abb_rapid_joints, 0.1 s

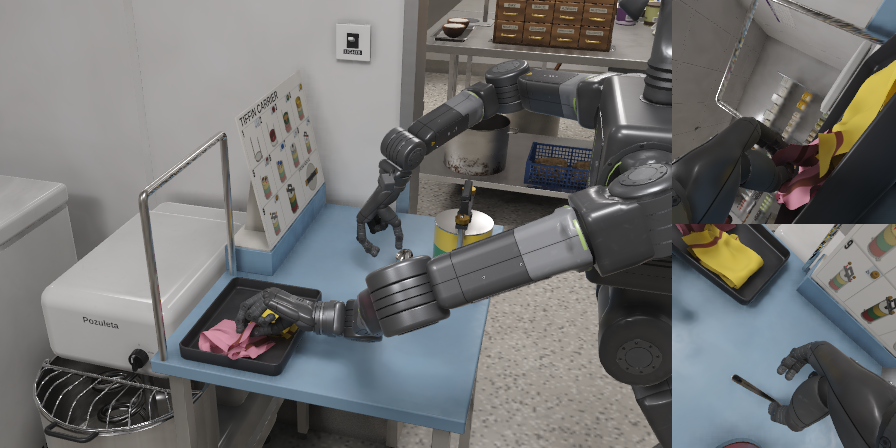R joints 79 50 -98 102 -115 67 -121, 445 -220 902, -37 0 -93, 93 -1 -37, 39, tips 14 20 124, 24 74 125, 6 74 125, -10 41 66, -22 39 59. L joints 67 15 -119 70 -22 -77 108, 630 113 874, 74 33 -58, -66 22 -72, 0, tips 15 -41 124, 24 -54 125, 6 -53 125, -10 -42 58, -22 -41 52. Torso joints 369. Base. Camera 160 1109 1642, 26 -85 -45, -96 -29 0
T_ROB_R: MoveAbsJ [79.1,49.5,-98.3,102.2,-114.5,67.1,-120.7], vmax, fine, tool0;
T_ROB_R: g_MoveTo 39.1;
T_ROB_R: Set_thumb [14.5,20.1,124.0];
T_ROB_R: Set_index [24.0,74.4,125.3];
T_ROB_R: Set_middle [6.5,74.0,125.0];
T_ROB_R: Set_ring [-9.6,40.7,65.6];
T_ROB_R: Set_little [-21.6,39.4,59.1];
T_ROB_L: MoveAbsJ [66.9,14.8,-119.2,70.4,-22.3,-76.6,108.0], vmax, fine, tool0;
T_ROB_L: g_MoveTo 0.0;
T_ROB_L: Set_thumb [15.5,-41.1,123.6];
T_ROB_L: Set_index [23.6,-53.5,125.1];
T_ROB_L: Set_middle [6.4,-53.2,124.8];
T_ROB_L: Set_ring [-9.7,-41.7,57.7];
T_ROB_L: Set_little [-21.7,-40.7,52.2];
Set_torso [369.3];
Set_base [0.0,0.0,0.0];

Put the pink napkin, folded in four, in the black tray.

T_ROB_R: Set_thumb [14.7,20.4,124.1];
T_ROB_R: Set_index [23.9,74.5,125.3];
T_ROB_R: Set_middle [6.4,73.4,124.9];
T_ROB_R: Set_ring [-9.6,40.7,65.1];
T_ROB_R: Set_little [-21.4,39.6,58.3];
T_ROB_L: MoveAbsJ [67.1,14.6,-118.9,70.2,-22.1,-76.4,107.7], vmax, fine, tool0;
T_ROB_L: g_MoveTo 8.7;
T_ROB_L: Set_thumb [15.0,-34.0,124.5];
T_ROB_L: Set_index [23.5,-59.1,125.5];
T_ROB_L: Set_middle [6.4,-59.8,125.7];
T_ROB_L: Set_ring [-9.8,-40.9,63.3];
T_ROB_L: Set_little [-21.0,-39.7,57.8];
Set_base [0.1,-0.1,0.0];
